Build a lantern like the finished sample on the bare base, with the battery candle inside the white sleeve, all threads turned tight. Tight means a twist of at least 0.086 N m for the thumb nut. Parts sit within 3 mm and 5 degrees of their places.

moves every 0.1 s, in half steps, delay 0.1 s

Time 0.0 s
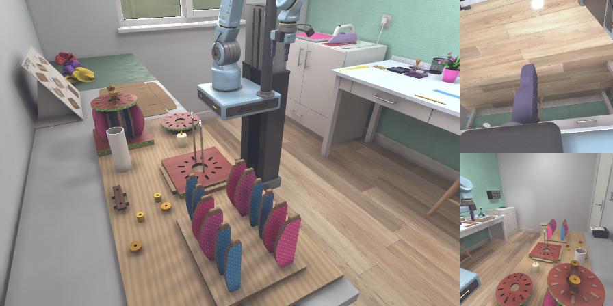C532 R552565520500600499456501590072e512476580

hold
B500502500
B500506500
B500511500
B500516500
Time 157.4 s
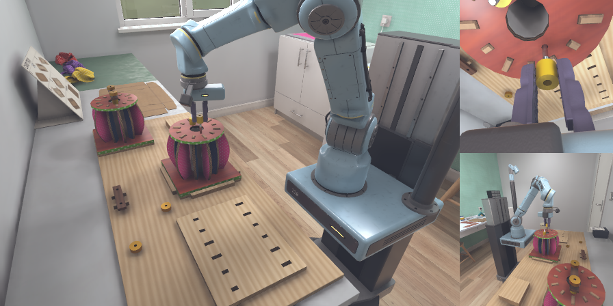C532 R476584426499600500599500511018e541508382

R500510500
R500512500
R500510500
R500508500
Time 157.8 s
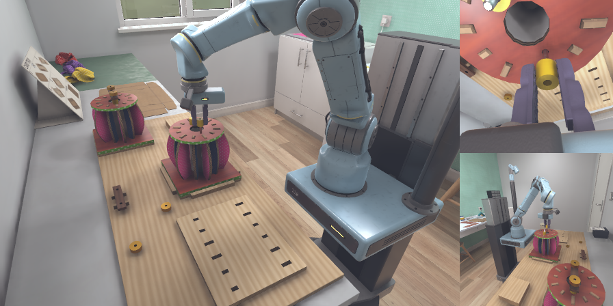C532 R476586426499600500599501511018e540509382

hold
R500502500
R500502500
hold
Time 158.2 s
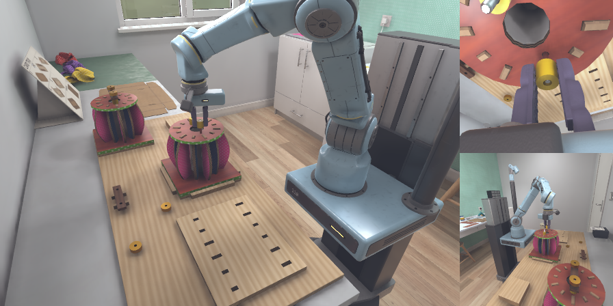C532 R476587426499600500599500511018e540509382

R500502500
R500504500
hold
R500502500
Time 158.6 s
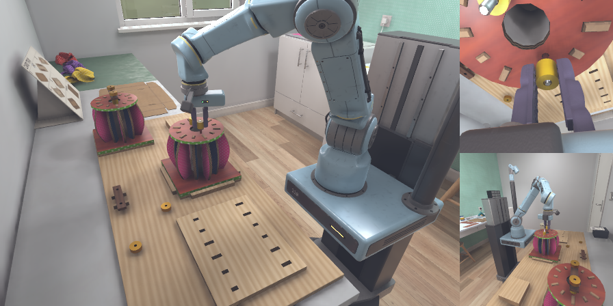C532 R476587426500600500599500511018e540509382

R500502500
R500502500
hold
hold
R500508500
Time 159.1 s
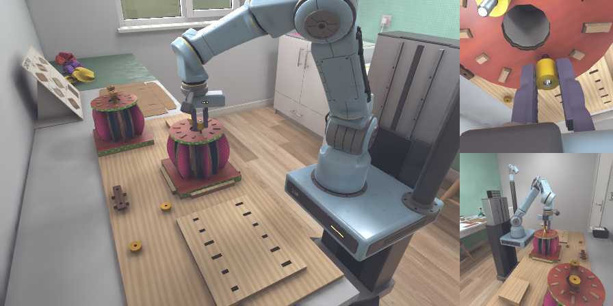C532 R476588426499600500599500511018e540509382

R500514500
R500516500
R500516500500500500507
R500510500
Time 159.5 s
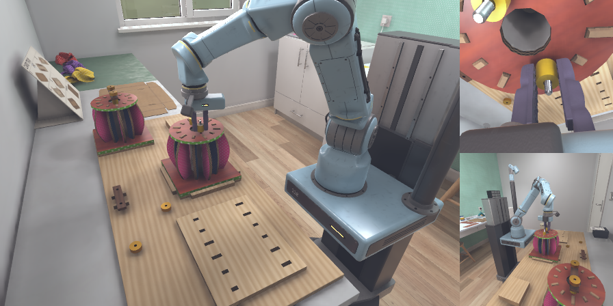C532 R476591426499600500599500511018e538510381

hold
hold
hold
R498498500
R496494500
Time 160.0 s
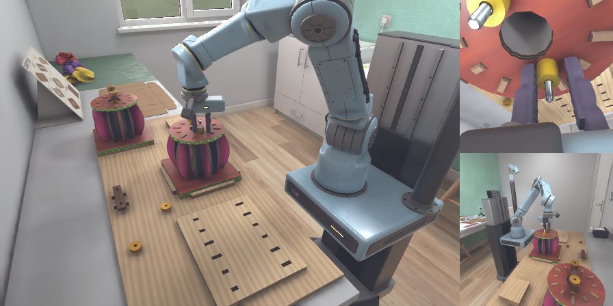C532 R476591426499600500599501511025e538510381

R496486500
R498474500
R498452498
R494438498
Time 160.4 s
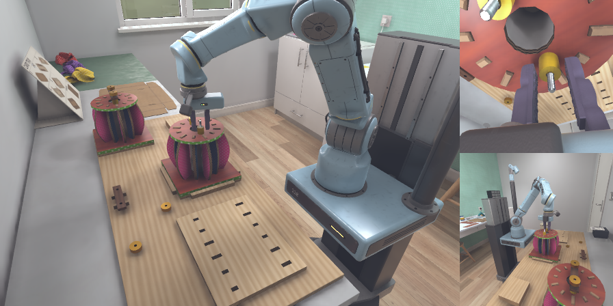C532 R475587426500600500599500511025e540508382

R477456486500496500500
R452482473500492500503
R421516455500486500500e445542482
R399542443500482500505e423562477
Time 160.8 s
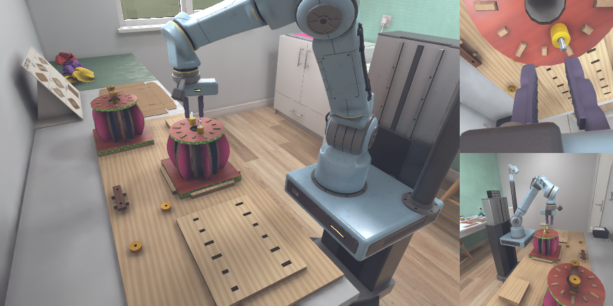C532 R468579421499600501599501515028e536511382

R390572437500480500500e411576476
R390590437500480500503e409588480
R386604437500478502500e409600486
R390604439498480502500e414604497
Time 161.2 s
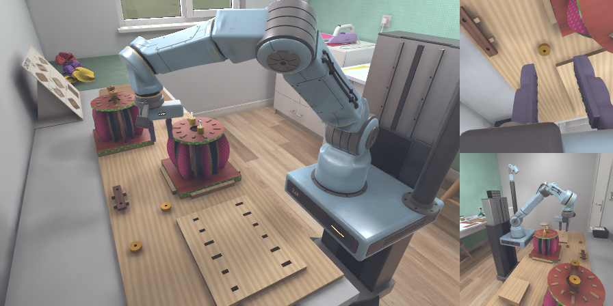C532 R444595407500600501595499530034e516531378

R396598441498482502500e420608505
R403592444500482502500
R432564460500486502500
R463532480498494502503
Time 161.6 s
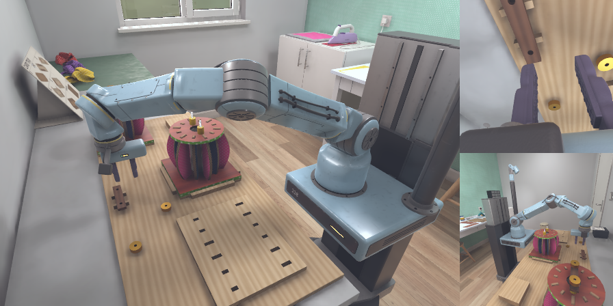C532 R422616395500600501590500543034e501552380

R485514491
R496506498500498500500
R500500500
hold
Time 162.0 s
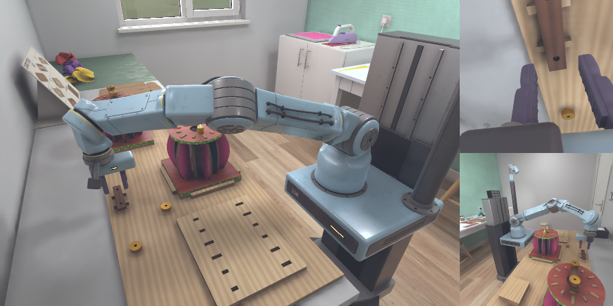C532 R419618393500600500589500545037e499554381

hold
hold
R500508502
R499520508
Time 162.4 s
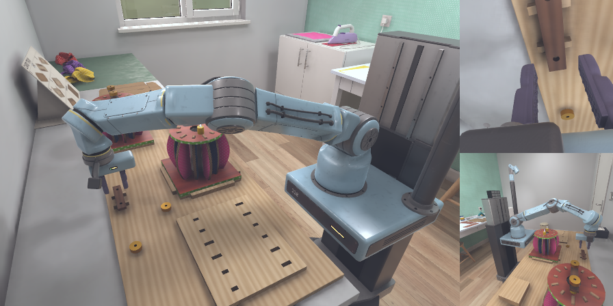C532 R419619393500600500589500545037e499555381

R497538514
R497548518500502500500
R497540514
R499526510500500500492
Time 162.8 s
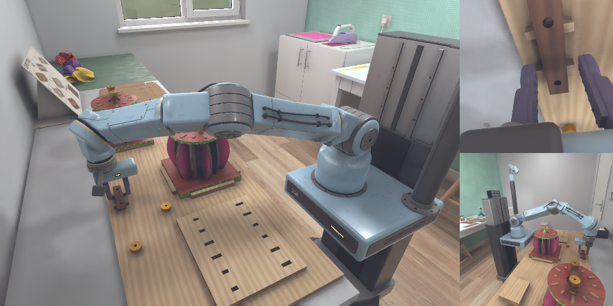C532 R419628397500600500590500544037e497559382

R502510506
R506504506500500500484
R506500502
R504498500
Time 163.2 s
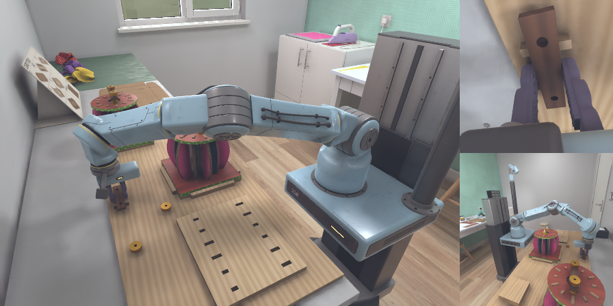C532 R419629398500600500589500545022e497558382

hold
R500498502500500500495
R500492500
R500480500
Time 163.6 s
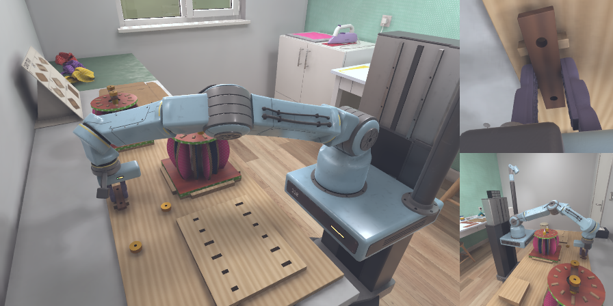C532 R420628398500600500589500545021e497558382

R506454504
R513430511
R539410525e536430494
R564404540
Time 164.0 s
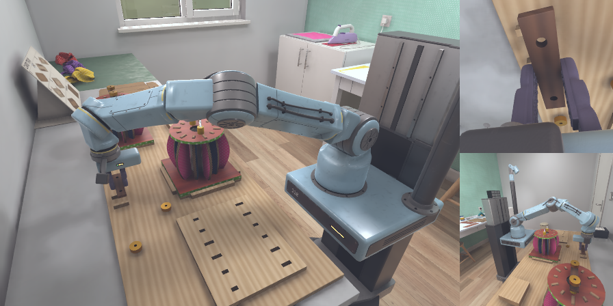C532 R424614401499600500589501545021e502548382

R583402551
R592402558
R600402563
R600408563e581408519
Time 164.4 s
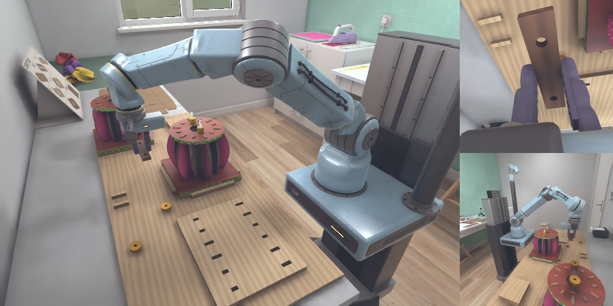C532 R443593413499600500590501544021e518524384

R598428562e579422521
R598452562e575432525
R592476560e565444524
R579494551
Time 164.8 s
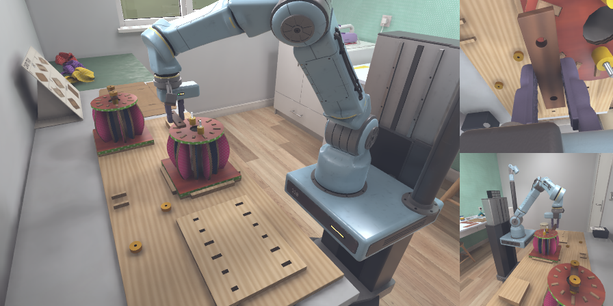C532 R465581427499600500590501544021e534509389

R554500534
R529500518
R510502507
R502500502
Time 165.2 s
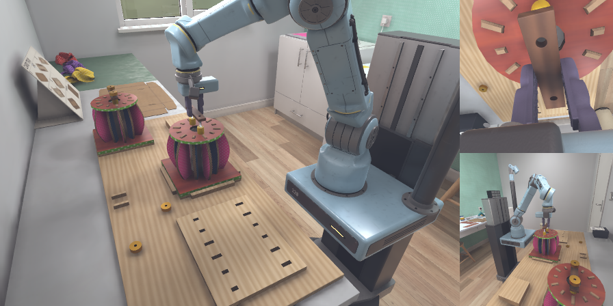C532 R473581432500600500590500545021e539505391

hold
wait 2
R500502502
R500504502
R498508502
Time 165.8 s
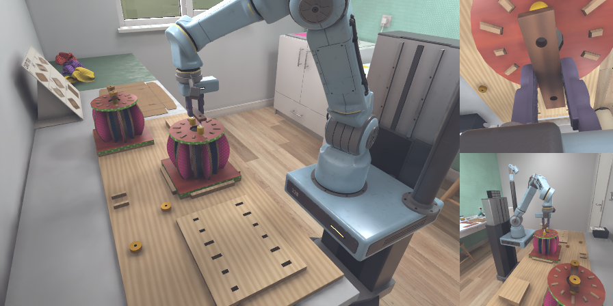C532 R473582432500600500590500544021e539505391

R498510500
R500510500
R502510500
R500512500
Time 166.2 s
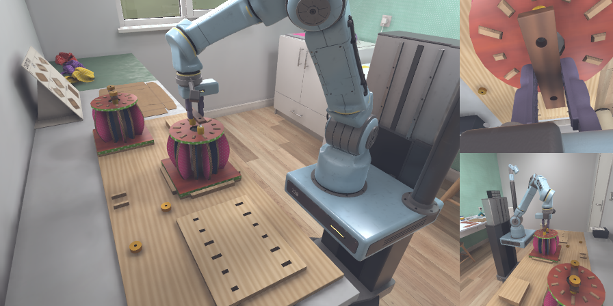C532 R473584432500600500590500544021e538506391

R500512498
R500512498
R500512500
R500512502
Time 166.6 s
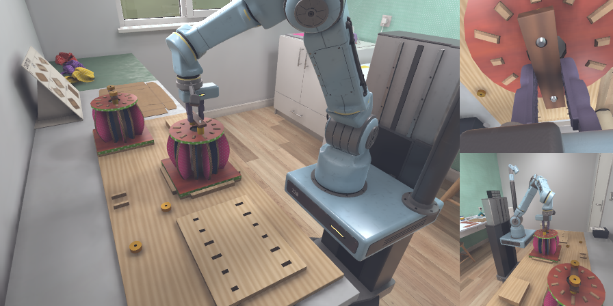C532 R473587432500600500590500544021e537507391

R500510500
hold
R500502500
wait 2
R500502500500500500510
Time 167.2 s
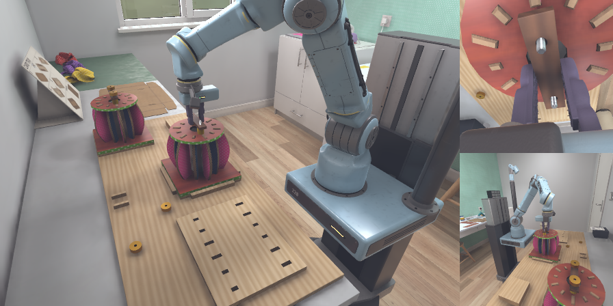C532 R473588432500600500590500544021e536507391

R500502500500500500508
hold
hold
R498498500
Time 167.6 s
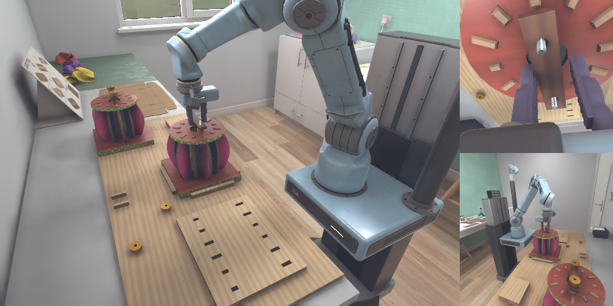C532 R473588432500600500590500544029e536507390

R496494498
R494488498
R496478498
R498470498500498502500
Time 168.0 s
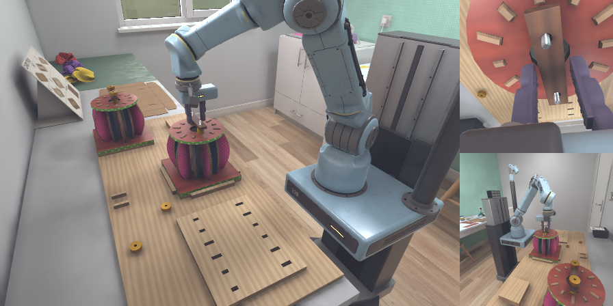C532 R472585432500600500590500544029e537506391

R500466496500496500500
R495472480500482500500
R489486459500460500500
R484496441500440500503
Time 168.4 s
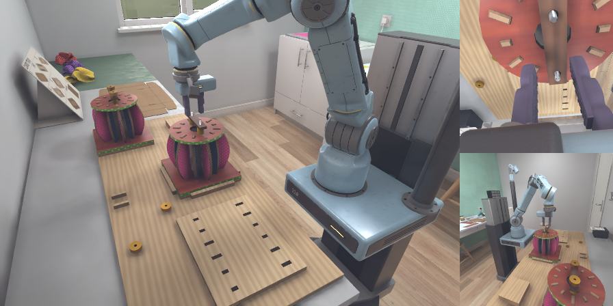C532 R471579427499600500581500558029e540504392

R481500429500430500500e506500494
R479502422500424500505
R479504422500424500500
R479518424500424500503
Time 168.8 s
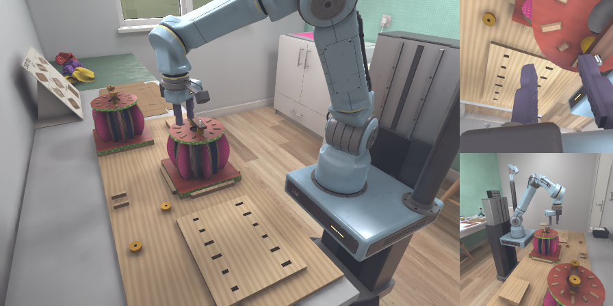C532 R466580411500600500537500593036e541504391

R479542422500424500500
R477566422500424500500
R479586422500424500500
R482598433498434500500
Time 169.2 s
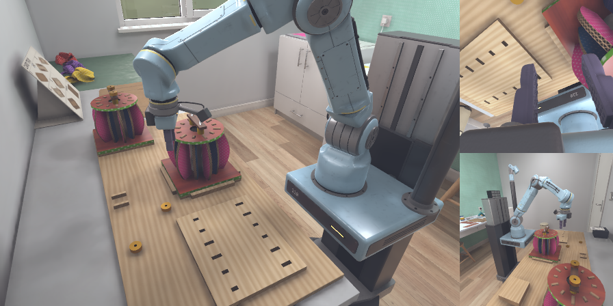C532 R461593393500600501480499598039e535509388

R487602449498450502500e458542469
R492600471500470502503
R497594488
R500574500
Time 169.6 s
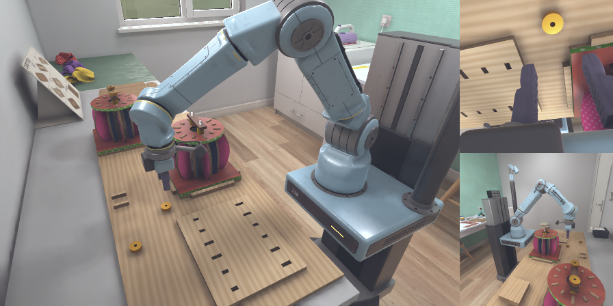C532 R459615386499600500455499589042e526518382

R502544502
R500520502500500500500
hold
hold
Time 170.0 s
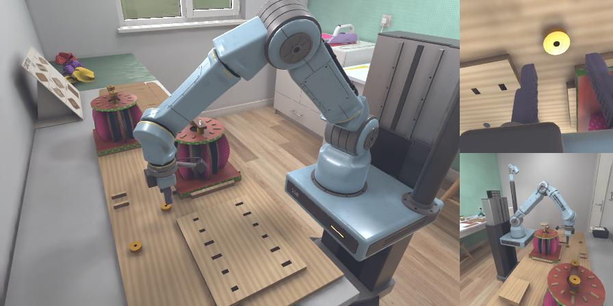C532 R459621386499600500455499590042e524520381

hold
R500508500
R498520500
R496538502
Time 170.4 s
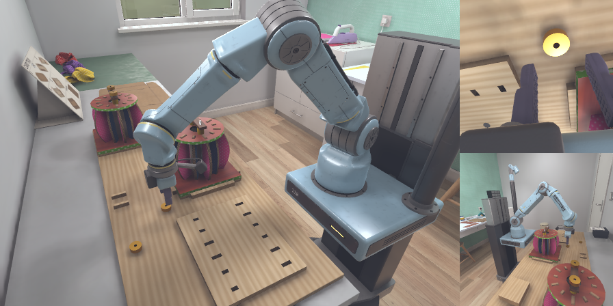C532 R459623386499600500456499590042e523521381

R494548502
R494540502
R496524502500500500490
R498510504
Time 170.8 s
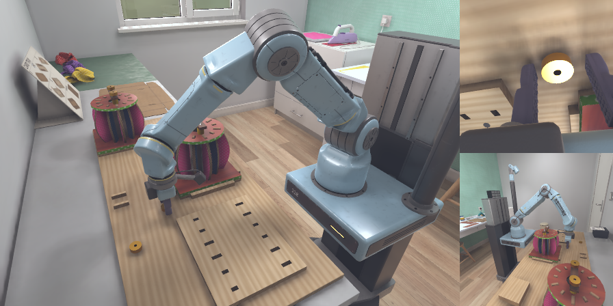C532 R457631386500600500455499590039e518526380

R496504506500500500483
R496500506
R498500504
R500492502
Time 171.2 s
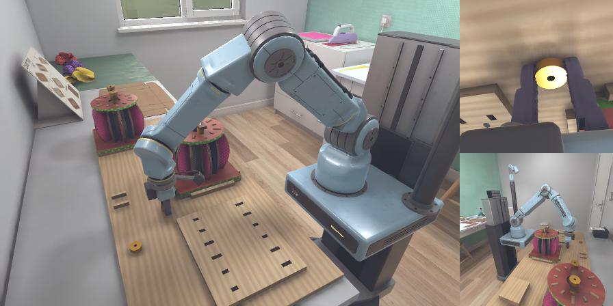C532 R457632387500600500455499590025e517526381

R500476502
R500446500500500502496
R500420502500498500500
R503404512500490500500e541454519
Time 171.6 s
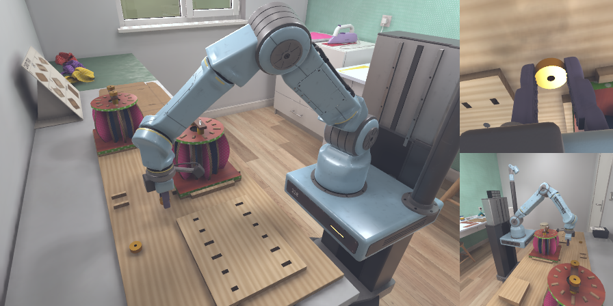C532 R457621388499600500455499589025e522521383

R508398527500478500500e544448533
R519394553500456500500e544438559
R525394578500438498500e547436577
R526396588500428498500e549442583
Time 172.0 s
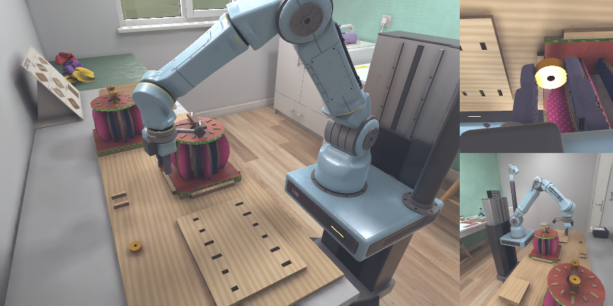C532 R461597399499600500429499571025e533508395

R528402588500424500500e551450579
R528416592500422500500e548460571
R530438594500422500500
R528468592500424498500
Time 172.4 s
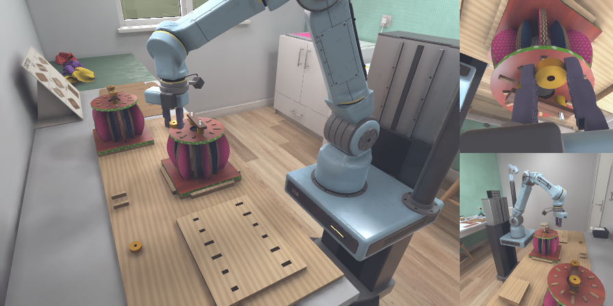C532 R467579419499600500402499520025e543498411

R528490588500426498500
R527500584500428500500
R523500578500434500500
R517500553500454500500
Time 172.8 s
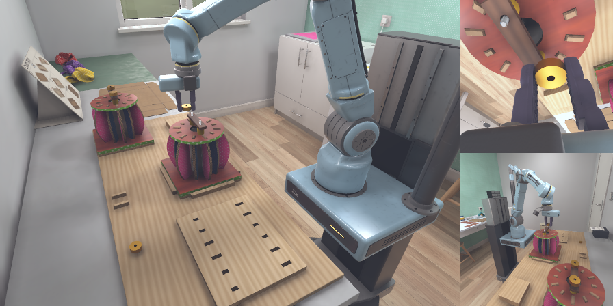C532 R473578438499600500406500467025e547496420

R508500529500474500500
R503498510
hold
R500500500500500500500
